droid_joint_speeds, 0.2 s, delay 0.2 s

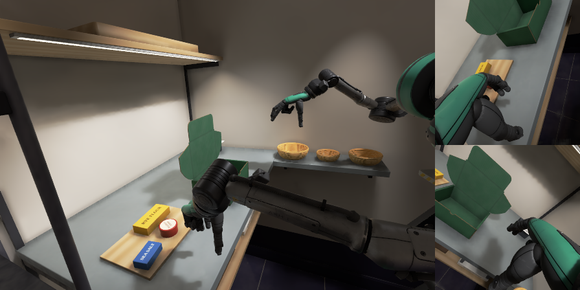R joints -16 64 36 135 53 -77 35, 420 -371 255, 24 -3 -97, 96 -13 24, 96, tips 15 -12 123, 23 106 124, 6 106 125, -10 40 66, -21 39 60. L joints 64 28 -51 58 78 -65 -37, 632 153 92, 0 -1 -100, -60 80 -1, 70, tips 15 -4 125, 24 -89 126, 6 -89 125, -10 -40 66, -21 -39 59. Torso joints 356. Base. Camera 500 530 441, 24 -92 -30, -97 -23 -8

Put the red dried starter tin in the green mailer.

[0.01, 0.02, -0.02, -0.02, 0.00, 0.01, 0.01, 0.00, 0.000, 0.000, 0.000, 0.000, 0.000, 0.000, 0.000, 0.000, 0.000, 0.000, 0.000, 0.000, 0.000, 0.000, 0.000, 0.01, -0.02, 0.00, -0.04, 0.00, 0.00, -0.02, 0.27, 0.000, 0.000, 0.000, 0.000, 0.000, 0.000, 0.000, 0.000, 0.000, 0.000, 0.000, 0.000, 0.000, 0.000, 0.000, 0.000, 0.176, -0.054, -0.08]
